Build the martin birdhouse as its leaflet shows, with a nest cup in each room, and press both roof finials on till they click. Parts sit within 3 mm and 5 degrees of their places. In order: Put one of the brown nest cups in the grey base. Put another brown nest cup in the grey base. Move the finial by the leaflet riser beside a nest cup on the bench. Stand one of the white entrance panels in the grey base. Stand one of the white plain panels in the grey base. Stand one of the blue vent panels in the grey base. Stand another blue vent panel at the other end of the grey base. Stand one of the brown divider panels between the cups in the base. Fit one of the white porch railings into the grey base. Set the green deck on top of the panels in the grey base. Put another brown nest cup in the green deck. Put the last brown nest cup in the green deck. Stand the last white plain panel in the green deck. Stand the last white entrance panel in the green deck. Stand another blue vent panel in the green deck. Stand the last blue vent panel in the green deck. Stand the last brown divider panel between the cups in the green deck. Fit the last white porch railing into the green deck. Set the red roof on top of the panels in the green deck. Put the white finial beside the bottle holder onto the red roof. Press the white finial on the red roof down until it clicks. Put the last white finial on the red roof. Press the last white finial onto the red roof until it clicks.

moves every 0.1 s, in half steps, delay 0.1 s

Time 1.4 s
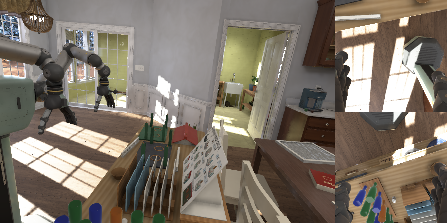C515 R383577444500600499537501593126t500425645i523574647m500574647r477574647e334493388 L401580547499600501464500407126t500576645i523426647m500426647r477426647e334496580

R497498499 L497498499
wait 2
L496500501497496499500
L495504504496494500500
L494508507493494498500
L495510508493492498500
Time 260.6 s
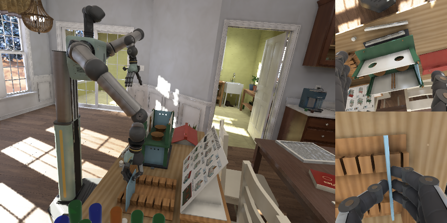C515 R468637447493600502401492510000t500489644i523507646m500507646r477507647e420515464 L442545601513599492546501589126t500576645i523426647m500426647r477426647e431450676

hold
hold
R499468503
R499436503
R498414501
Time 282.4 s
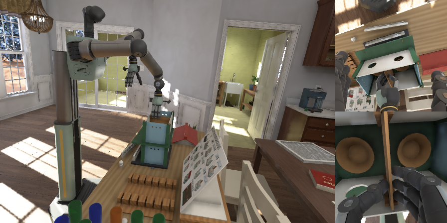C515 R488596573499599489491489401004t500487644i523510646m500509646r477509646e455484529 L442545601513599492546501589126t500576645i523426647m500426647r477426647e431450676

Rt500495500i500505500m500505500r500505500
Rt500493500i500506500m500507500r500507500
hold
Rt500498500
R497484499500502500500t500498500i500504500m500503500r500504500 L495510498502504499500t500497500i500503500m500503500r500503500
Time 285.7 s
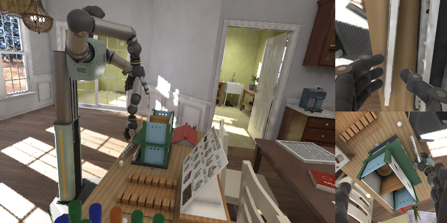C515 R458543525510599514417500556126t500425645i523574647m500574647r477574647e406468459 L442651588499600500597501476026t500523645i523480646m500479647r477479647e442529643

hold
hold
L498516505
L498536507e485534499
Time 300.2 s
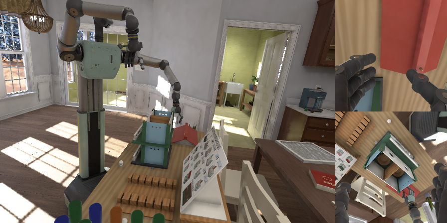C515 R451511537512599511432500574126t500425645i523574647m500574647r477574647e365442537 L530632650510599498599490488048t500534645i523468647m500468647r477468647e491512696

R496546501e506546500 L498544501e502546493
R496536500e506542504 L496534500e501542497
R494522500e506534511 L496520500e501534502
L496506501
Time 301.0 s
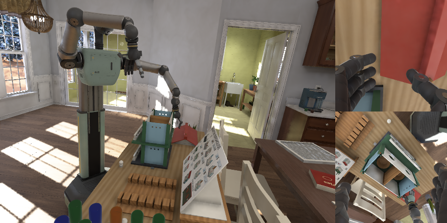C515 R451521538512599510432500574126t500425645i523574647m500574647r477574647e365451537 L530641650510599498599490489048t500534645i523468647m500468647r477468647e490521697

L516492513
L537484531
L556478548499500498500
L571478559500500496500
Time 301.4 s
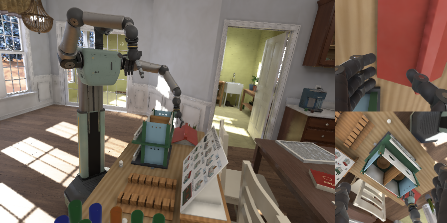C515 R451521537512599511432500574126t500425645i523574647m500574647r477574647e365451538 L536639655510599498599489488048t500534645i523468647m500468647r477468647e490520699

L577480564500500496500
L574486562500500496500
L565500555
L549512542501500497500
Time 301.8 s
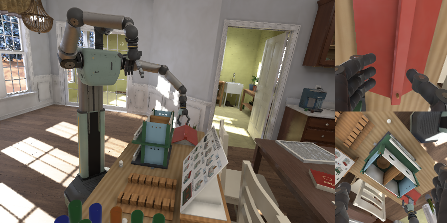C515 R451521538512599510432500574126t500425645i523574647m500574647r477574647e365451537 L553636668513599498598487489048t500534645i523468647m500468647r477468647e490521697

L527522522
L507528508
L498518501
L496504500499500498500
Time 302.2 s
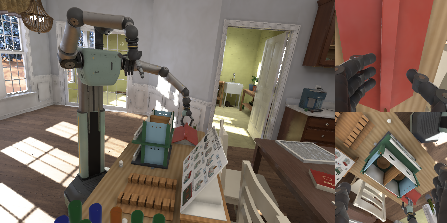C515 R451521537512599511432500574126t500425645i523574647m500574647r477574647e365451537 L558642673514599499598486488048t500534645i523468647m500468647r477468647e491525693

hold
L496496501
hold
hold
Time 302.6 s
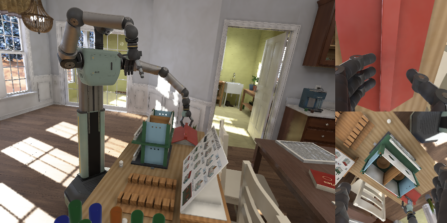C515 R451521537512599510432500574126t500425645i523574647m500574647r477574647e365451537 L558642673514599498598486489048t500534645i523468647m500468647r477468647e491525694

L495524504
L495552508499498498500
L494558507
L496544501
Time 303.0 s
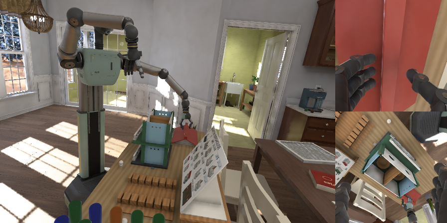C515 R451521537512599511432500574126t500425645i523574647m500574647r477574647e365451537 L558651674515599498598485489048t500534645i523468647m500468647r477468647e491531690

L496524501
L496506500
hold
hold
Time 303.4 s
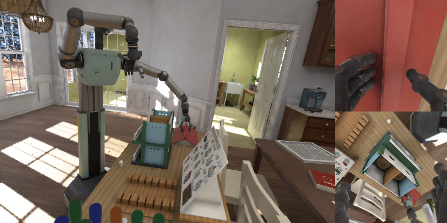C515 R451521537512599511432500574126t500425645i523574647m500574647r477574647e365451537 L558654674515599498598485489048t500534645i523468647m500468647r477468647e491533688

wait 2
Lt500496500i500504500m500504500r500504500
Lt500492500i500507500m500507500r500508500
Lt500489500i500510500m500510500r500511500
Lt500488500i500511500m500511500r500512500
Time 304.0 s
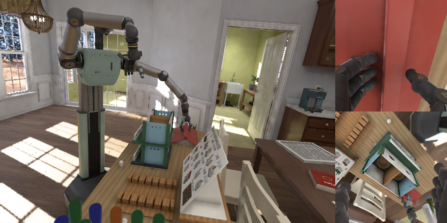C515 R451521537512599511432500574126t500425645i523574647m500574647r477574647e365451537 L558654674515599498598485489040t500530646i523472647m500472647r477472647e491533688

Li500511500m500511500r500508500
Lt500492498i500503499m500503499r500504499
Lt500484493i500505497m500505497r500507497
Lt500475488i500510496m500509496r500511495
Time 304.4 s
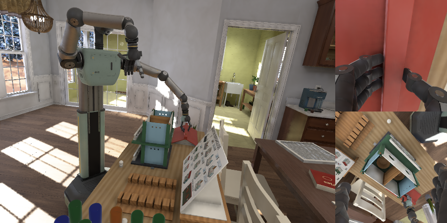C515 R451521537512599511432500574126t500425645i523574647m500574647r477574647e365451537 L558654674515599498598485489025t500523646i523480647m500480647r477480647e491533688

Lt500475488i500511496m500511496r500512495
Lt500474488i500514496m500513496r500515495
Lt500474488m500514496
hold
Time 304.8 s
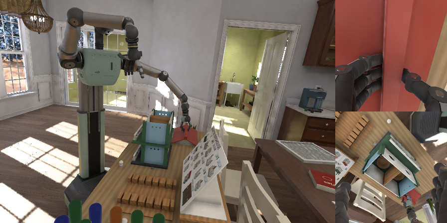C515 R451521537512599511432500574126t500425645i523574647m500574647r477574647e365451537 L558654674515599498598485489023t500521645i523480646m500480646r477480646e491533688

Lm500513496
L498480501e503486497
L498450501
L502420499
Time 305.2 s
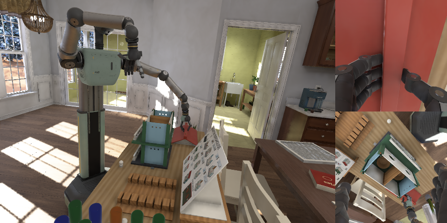C515 R451521537512599510432500574126t500425645i523574647m500574647r477574647e365450537 L558651674514599498598485489023t500520645i523480647m500480646r477480647e491530690

L499402503
L496388501
R494498500 L498388501502500499500
L500388496
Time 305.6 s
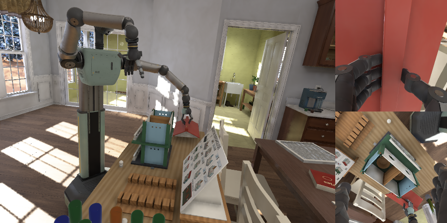C515 R451521538512599510432500574126t500425645i523574647m500574647r477574647e364450537 L558630674515599498598485489023t500520644i523480647m500480646r477480647e489518700

L503388490
L509388471
L515392448
L516400426i500515494m500515494r500516494
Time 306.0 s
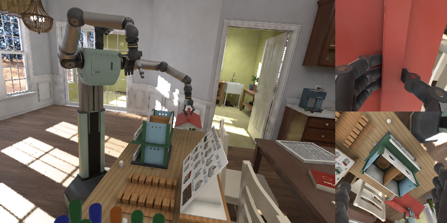C515 R451521538512599510432500574126t500425645i523574647m500574647r477574647e365451537 L560609668515599498598485489023t500520644i523480647m500480646r477480647e489511702

L516408411
L513414402501500502500e527466416
L507420397e524466408
L500424396e519466406
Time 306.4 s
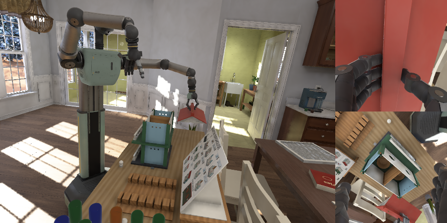C515 R451521537512599511432500574126t500425645i523574647m500574647r477574647e365451537 L564592648513599499599487489022t500520644i523480647m500480646r477480647e494505687

L491428395e514460403
L484432397e508460405
L477434396500500500500e502464406
L467440397501500502500e495466410
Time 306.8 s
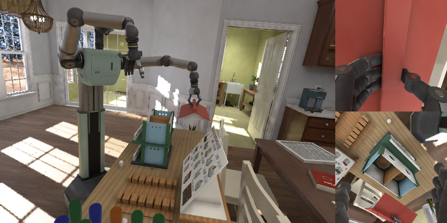C515 R451521537512599510432500574126t500425645i523574647m500574647r477574647e364451537 L562579625513599499599487489023t500520644i523480646m500480646r477480647e495496670

L456442399e491462416
L447444402e486460426
L436448406500500500500e483462436
L425452412e481462443
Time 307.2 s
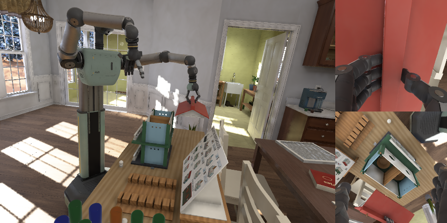C515 R451521537512599511432500574126t500425645i523574647m500574647r477574647e365451537 L552568603512599499599488489022t500520644i523480647m500480646r477480647e492487656

L414456417e480458450
L407460426501500502500e479462459
L400466430e476460464
L395474440499500503500e479466472
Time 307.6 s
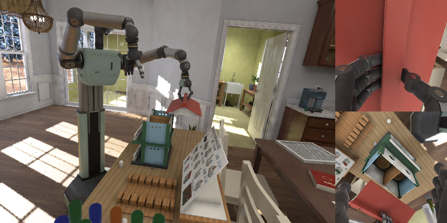C515 R451521537512599511432500574126t500425645i523574647m500574647r477574647e365450537 L533561586511599500599489489022t500520644i523480646m500480646r477480647e488478649

L388478450e478464476
L383486460e480470482
L381496467e487484481
L389510475e495500481
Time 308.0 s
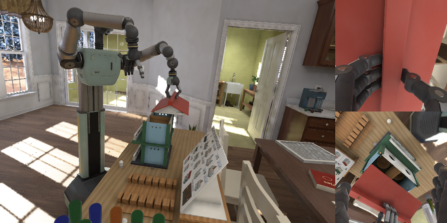C515 R451521537512599511432500574126t500425645i523574647m500574647r477574647e365451538 L509560576511599499599489489022t500520644i523480646m500480646r477480647e484472647

L402526483499500503500e499508481
L433536493e505516483
L468540499t500476489e507522485
L492528501e504518488
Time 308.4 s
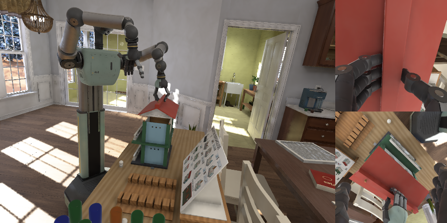C515 R451521537512599511432500574126t500425645i523574647m500574647r477574647e365450538 L495568574510600499599490490022t500520644i523480646m500480646r477480647e485475644

Le501510491
L496494501
L494490502500500500500
L494492500
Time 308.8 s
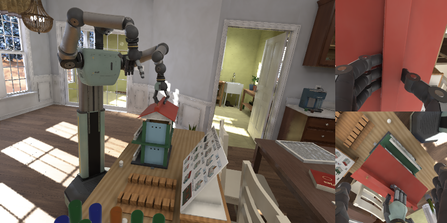C515 R451521537512599510432500574126t500425645i523574647m500574647r477574647e365451538 L495570574509600499599491490023t500520644i523480646m500480646r477480647e485476644

hold
L497496499
L498500501
L498504501501498502500
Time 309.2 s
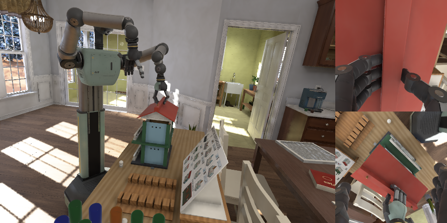C515 R451521537512599511432500574126t500425645i523574647m500574647r477574647e365451538 L495571574509600499599491490023t500520644i523480646m500480646r477480647e485477644

L496504500
L496504500
L496504500502500499500
L496504501
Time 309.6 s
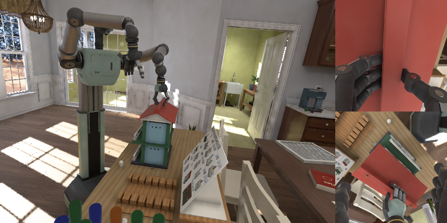C515 R451521537512599511432500574126t500425645i523574647m500574647r477574647e365451538 L495573574508600500599492490023t500520644i523480646m500480646r477480647e486478643

L496504501
L496504501
L496504501
L494504502
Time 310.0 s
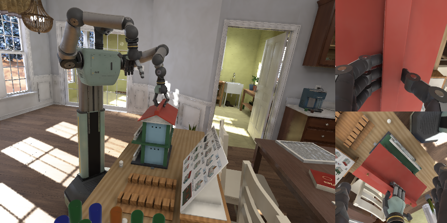C515 R451521537512599511432500574126t500425645i523574647m500574647r477574647e365451538 L495576574508600501599492490023t500520644i523480646m500480646r477480647e486479642

L494502502
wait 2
L496496500t500479491i500513495m500513495r500514495
L496500500t500491497i500505498m500505498r500506498
L496498500t500501500i500499500m500499500r500499500
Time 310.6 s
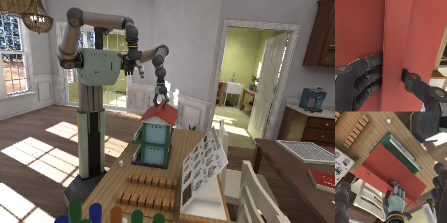C515 R451521537512599511432500574126t500425645i523574647m500574647r477574647e365451538 L495576574508600501599492490023t500521645i523480646m500480646r477480646e486480642

L496496501
L496496501i500499500m500499500r500499500
L496494501t500500499i500499500m500499500r500499500
Lt500501500i500498500m500498500r500498500
Lt500506500i500494500m500494500r500494500
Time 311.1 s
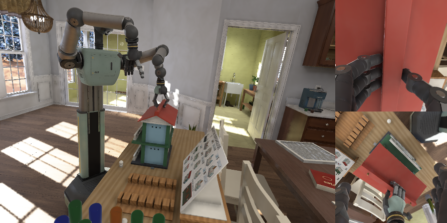C515 R451521537512599511432500574126t500425645i523574647m500574647r477574647e365451538 L495576574508600501599492490027t500523645i523478646m500478646r477478647e486480642

Lt500511500i500491500m500491500r500491500
Lt500511500i500492500m500492500r500491500
Lt500507500i500494500
Lt500503500i500497500m500497500
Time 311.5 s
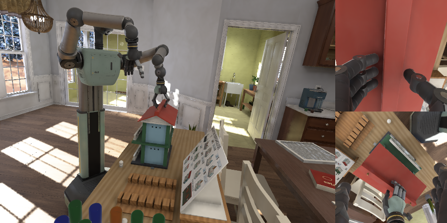C515 R451521537512599511432500574126t500425645i523574647m500574647r477574647e365451538 L495576574508600501599492490045t500532645i523470647m500470646r477470647e486480642

Lr500499500
hold
hold
R477518489501512502500t500504500i500496500m500496500r500496500 L496474501t500503500i500496500m500496500r500497500
R458542477501526504500t500507500i500493500m500493500r500493500 L495450504t500507500i500493500m500493500r500493500
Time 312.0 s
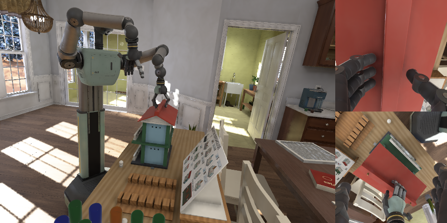C515 R450523537511599510435500576126t500425645i523573647m500573647r477573647e364451536 L495574574508600501599492490049t500534645i523468647m500468646r477468647e486479643

R438562463504540505500t500510500i500490500m500490500r500490500 L488436519497502503500t500510500i500490500m500490500r500490500e495468532
R424574455505552507500t500511500i500490500m500490500r500490500 L480436539494504507500t500512500i500489500m500489500r500489500e500466558
R421578454505562507500t500509500i500490500m500489500r500489500 L473446561494506507500t500513500i500488500m500488500r500488500e499464577
R423580458505568509500t500507500i500490500m500489500r500489500 L469460573494506507500t500513500i500488500m500488500r500488500e499474585
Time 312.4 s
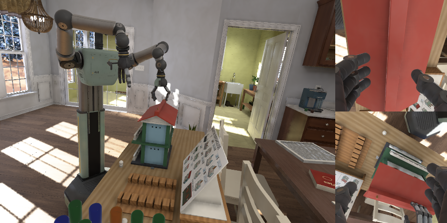C515 R435539527510599509468495595105t500437645i523560647m500561647r477561647e352460521 L492561581505600497599495488072t500545645i523456647m500456647r477456647e485471655

R426578461505568509500t500506500i500490500m500489500r500489500 L475478560496504506500t500513500i500488500m500488500r500488500e501492568
R427578459503570509500t500506500i500489500m500489500r500489500 L484488542498502505500t500513500i500488500m500488500r500488500
R431576457503572509500t500507500i500489500m500489500r500489500 L492496520499502503500t500512500i500488500m500488500r500488500
R434570458503572508500t500508500i500489500m500489500r500489500e456542467 L497498503t500513500i500488500m500488500r500488500
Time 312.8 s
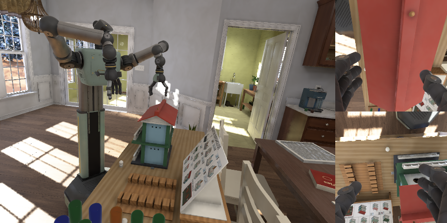C515 R420555519509599507520491598086t500444646i523548647m500547647r477547647e341471510 L488558591501600493599498486101t500560645i523441647m500441647r477441647e486470667

R432570459503572508500t500508500i500489500m500489500r500489500e455540472 Lt500511500i500489500m500489500r500489499
R433568463503572508500t500509500i500489500m500488500r500488500 Lt500513500i500489500m500490500r500489500
R436564466503570508500t500510500i500489500m500490500r500490500 Lt500509500m500493500r500492500
R436566464503572508500t500510500i500495500m500495500r500495500 L497498503r500496500
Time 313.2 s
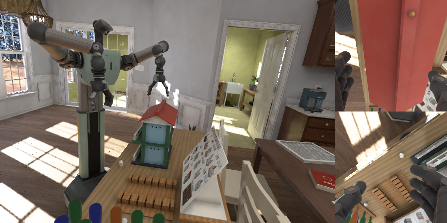C515 R406571510506600506568491572064t500453646i523535647m500534647r477534647e330481504 L488558590501600493599498485126t500574645i523427647m500427647r477426647e486470667

R436566466500572506500t500510500i500496500m500497500r500497500
R438566463500570506500t500509499e459540487
R438566463500570506500t500502499e462538490
R436566464500572504500t500506499i500495499m500495499r500495499e461540493
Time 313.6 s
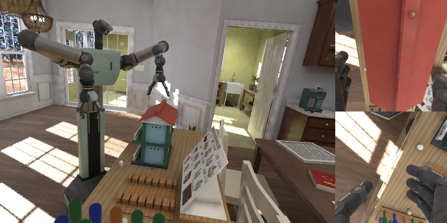C515 R393586502504600504596495527052t500462645i523532647m500532647r477532647e320490501 L488558591501600493599498485126t500576645i523426647m500426647r477426647e486470667

R433568463500572504500t500502500i500499500m500499500r500499500
R432570461500572504500t500505500
R430574460500572504500t500506499i500498499m500499499r500499499
R427578459498572505500t500503500i500501500m500501500r500501500
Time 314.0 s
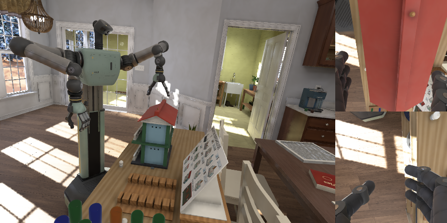C515 R378602493502600503596499473046t500466645i523530647m500530647r477530647e310500500 L488558591501600493599498485126t500576645i523426647m500426647r477426647e486470667

R425578457497570503500
R425580457497566503500
R427576459496558501500i500501500
R431572462496550501500
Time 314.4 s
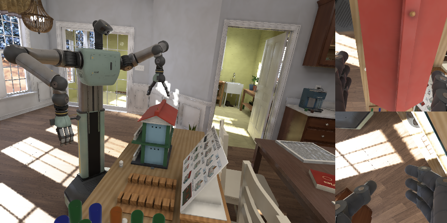C515 R362619483500600501571500430045t500468645i523531647m500531647r477530647e301510501 L488558590501600493599498485126t500576645i523426647m500426647r477426647e486470667

R447554472498536501500
R466534483498522501500
R484514491498510501500
hold
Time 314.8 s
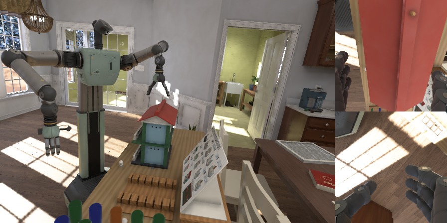C515 R354628478500600500556500417045t500468645i523531647m500531647r477531647e299514502 L488558590502600494599498485126t500576645i523426647m500426647r477426647e486470667

hold
R500498504
hold
hold
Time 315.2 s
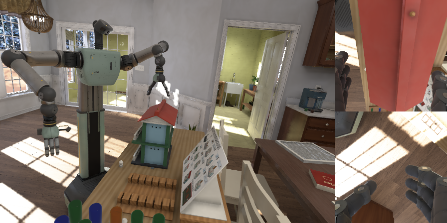C515 R354628478500600500556500417045t500468645i523531647m500531647r477531647e298514502 L488558590501600494599498485126t500576645i523426647m500426647r477426647e486470667

R501498504 L500498504
hold
R501496504
L501500504
hold
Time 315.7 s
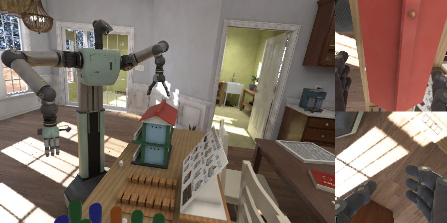C515 R354628479500600500557500418045t500468645i523531647m500531647r477531647e299514502 L488558591501600494599498485126t500576645i523426647m500426647r477426647e486470667

hold
B501498502
B502492509
B504484520
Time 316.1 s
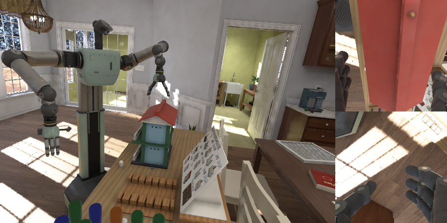C515 R355628478500600500557500418045t500468645i523531647m500531647r477531647e299514500 L488558591501600493599498486126t500576645i523426647m500426647r477426647e485470667

L496498500 B507476531
B510468541
B512461550
B515455559
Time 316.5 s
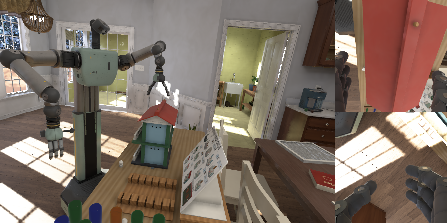C515 R366628469500600500565500424045t500468645i523531647m500531647r477531647e310514483 L487558595502600494600498496126t500576645i523426647m500426647r477426647e474470671

B517450565
B518446570
B519442576
B521440578
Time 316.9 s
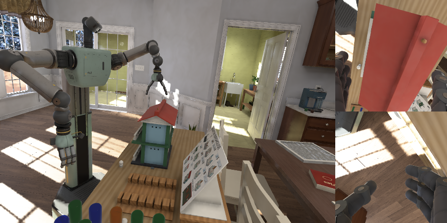C515 R390628453500600500579500439045t500468645i523531647m500531647r477531647e333514455 L483558601503600494599498516126t500576645i523426647m500426647r477426647e455470673

B522438580
B521440578
B520442576
B519444573
